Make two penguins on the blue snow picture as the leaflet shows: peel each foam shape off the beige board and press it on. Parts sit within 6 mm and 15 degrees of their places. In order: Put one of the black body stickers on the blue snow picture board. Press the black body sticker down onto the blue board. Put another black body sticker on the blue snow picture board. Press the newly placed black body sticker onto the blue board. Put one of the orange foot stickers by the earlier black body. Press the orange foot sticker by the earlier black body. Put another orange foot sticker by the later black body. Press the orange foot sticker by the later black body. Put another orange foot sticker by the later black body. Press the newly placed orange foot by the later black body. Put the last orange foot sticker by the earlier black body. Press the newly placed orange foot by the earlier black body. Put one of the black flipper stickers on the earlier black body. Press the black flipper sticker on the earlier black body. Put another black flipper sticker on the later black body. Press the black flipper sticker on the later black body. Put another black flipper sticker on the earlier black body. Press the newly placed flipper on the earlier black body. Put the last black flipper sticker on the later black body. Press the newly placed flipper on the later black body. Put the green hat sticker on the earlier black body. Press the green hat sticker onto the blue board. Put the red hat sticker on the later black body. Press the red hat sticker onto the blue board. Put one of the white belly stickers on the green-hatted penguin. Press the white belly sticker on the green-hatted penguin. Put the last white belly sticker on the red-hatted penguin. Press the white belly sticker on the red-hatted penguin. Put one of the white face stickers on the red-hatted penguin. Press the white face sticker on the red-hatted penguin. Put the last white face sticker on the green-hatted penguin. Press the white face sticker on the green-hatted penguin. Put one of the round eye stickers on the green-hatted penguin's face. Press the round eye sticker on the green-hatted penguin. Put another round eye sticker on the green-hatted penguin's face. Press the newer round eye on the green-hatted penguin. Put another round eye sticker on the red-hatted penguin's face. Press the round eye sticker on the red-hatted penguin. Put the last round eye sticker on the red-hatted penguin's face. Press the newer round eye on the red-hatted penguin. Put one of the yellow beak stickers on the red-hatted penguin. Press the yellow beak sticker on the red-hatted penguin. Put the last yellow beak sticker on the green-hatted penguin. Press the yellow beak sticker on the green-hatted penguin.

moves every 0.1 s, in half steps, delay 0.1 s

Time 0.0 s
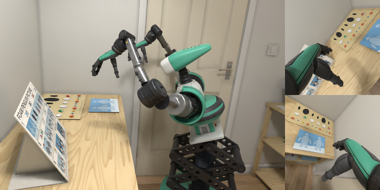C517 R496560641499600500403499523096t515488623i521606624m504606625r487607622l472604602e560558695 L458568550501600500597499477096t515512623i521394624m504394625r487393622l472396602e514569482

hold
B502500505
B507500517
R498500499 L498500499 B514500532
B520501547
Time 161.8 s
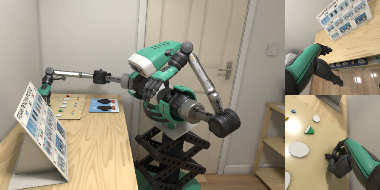C517 R356636604500600499495499400004t518533606i519561607m507544567r490541559l478541554e432596653 L520573484500600500588500547096t515512623i521394624m504394625r487393622l472396602e587590468

R500478500
R502480501
R502488501
hold
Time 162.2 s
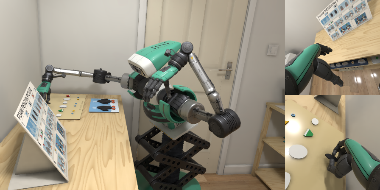C517 R356632604500600499495499400004t518533606i519561607m507544567r490541559l478541554e432595653 L520573484500600500588500547096t515512623i521394624m504394625r487393622l472396602e587590468

hold
B500501499
B500509494
B501523484
R503496495 B503538473
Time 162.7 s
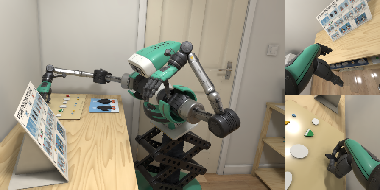C517 R357633605501600498494498400004t518533606i519561607m507544567r490541559l478541554e433595653 L519572483500600500589500546096t515512623i521394624m504394625r487393622l472396602e587590467

B504549466
B504555462
B504554462
B504547467
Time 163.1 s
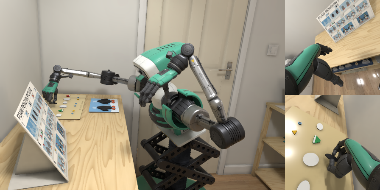C517 R368632604500600499484499401004t518533606i519561607m507544567r490541559l478541554e447595646 L516573466500600500593500537096t515512623i521394624m504394625r487393622l472396602e582590446

B503535476
B501519486
R498502506500498500500
hold
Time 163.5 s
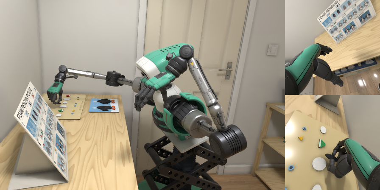C517 R373632604500600499478499402004t518533606i519561607m507544567r490541559l478541554e457595640 L513573457500600500595500531096t515512623i521394624m504394625r487393622l472396602e577590431

hold
hold
hold
hold
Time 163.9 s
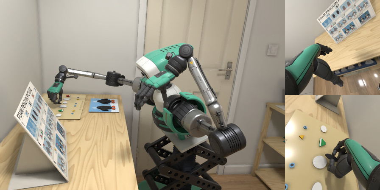C517 R373632605500600499479499402004t518533606i519561607m507544567r490541559l478541554e457595640 L513573458500600500595500531096t515512623i521394624m504394625r487393622l472396602e577590431

hold
R522494507500494500500
R547488513500488500500
R570486521500482500500
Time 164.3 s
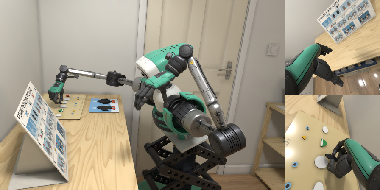C517 R378631606500600499483499401004t518533606i519561607m507544567r490541559l478541554e460595645 L513573458500600500595500531096t515512623i521394624m504394625r487393622l472396602e577590431

R587486525498476499500
R596488529498474499500
R599492529498474499500
R599492529499474497500
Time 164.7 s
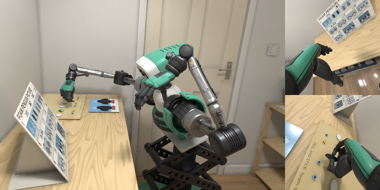C517 R394629611499600499498499400004t518533606i519561607m507544567r490541559l478541554e468596656 L513573458500600500595500531096t515512623i521394624m504394625r487393622l472396602e577590431

R597492528499474497500
R597494528499472497500
R599496529499472497500
R599498529498474499500
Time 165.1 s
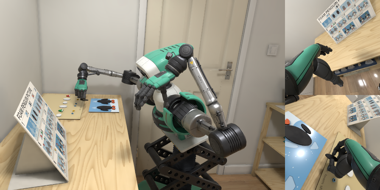C517 R417628618499600500520500402004t518533606i519561607m507544567r490541559l478541554e485596670 L513573458500600500595500531096t515512623i521394624m504394625r487393622l472396602e577590431

R598500530498474499500
R596504529499474497500
R593508527499474497500e564500524
R576514520499478497500e555506518
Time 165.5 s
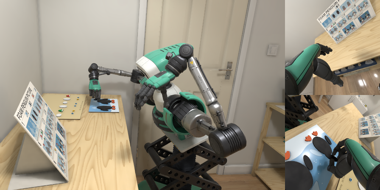C517 R435629623499600499535500406004t518533606i519561607m507544567r490541559l478541554e497595675 L513573458500600500595500531096t515512623i521394624m504394625r487393622l472396602e577590431

R553518514499486497500
R528512509499492497500
hold
hold
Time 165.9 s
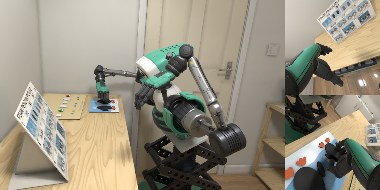C517 R445632626500600499544499410004t518533606i519561607m507544567r490541559l478541554e506596678 L513573458500600500595500531096t515512623i521394624m504394625r487393622l472396602e577590431

hold
R498510499
R497520501
R497524501
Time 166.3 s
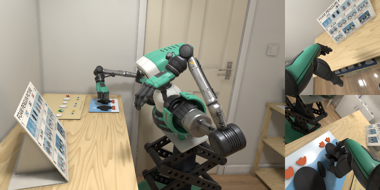C517 R445634626501600499544499410004t518533606i519561607m507544567r490541559l478541554e506596677 L513573458500600500595500531096t515512623i521394624m504394625r487393622l472396602e577590431

R499520502
R500514500
R500510500
R500506500
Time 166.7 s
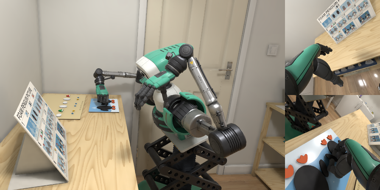C517 R444637626501600499544499410004t518533606i519561607m507544567r490541559l478541554e506596678 L513573458500600500595500531096t515512623i521394624m504394625r487393622l472396602e577590431

Rt501502500
Rt500501500i500499500
Rt500499500i500501500
Rt500498500i500502500
